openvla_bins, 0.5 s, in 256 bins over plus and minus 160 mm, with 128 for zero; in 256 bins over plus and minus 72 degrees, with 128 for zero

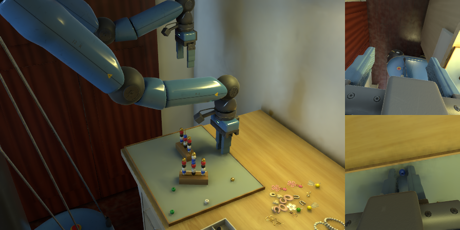R 168 109 1107, 3 86 51, 42 45 -79, 20. L 52 -223 1341, 3 86 51, 37 47 -80, 94. Base. Camera 695, -3 -86 -51

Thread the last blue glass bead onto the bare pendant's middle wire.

128 132 130 128 128 128 23 128 128 128 128 128 128 255 128 128 128
